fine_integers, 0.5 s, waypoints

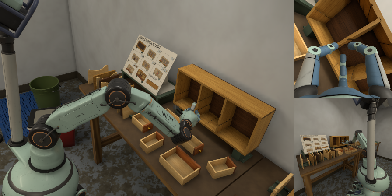R 614 -348 192, 94 34 -8, 34 -84 43, 29, tips 0 -22 147, 20 11 147, -20 11 147. Base. Camera -318 -812 943, 62 54 -57, 68 -73 6
61425,-34818,19183,20912,8671,20831,2888,0,-2235,14678,1959,1104,14667,-1951,1116,14663,0,0,0

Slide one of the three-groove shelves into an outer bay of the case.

60918,-23149,18804,19384,17123,17681,2917,0,-2234,14683,1994,1117,14679,-1987,1129,14676,-14,-9,2
